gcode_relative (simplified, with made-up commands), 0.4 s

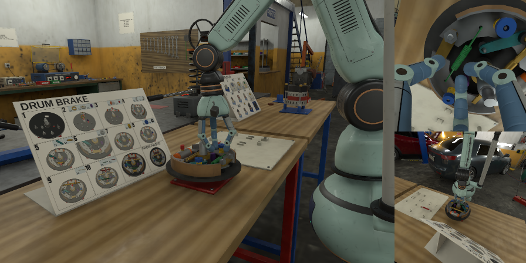R 343 88 109, -10 0 -100, 100 1 -10, 23, tips 0 -31 149, 11 8 147, -11 8 147. Base. Camera -8 787 355, 49 -83 -25, -86 -51 -1

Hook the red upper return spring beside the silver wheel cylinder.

G91 G1 X1.6 Y0.2 Z51.9 A0.0 B0.0 C0.0 S20.2
M100 (thumb) 0.0 11.1 -2.0
M100 (index) 2.4 1.0 0.0
M100 (middle) -1.9 1.0 0.0
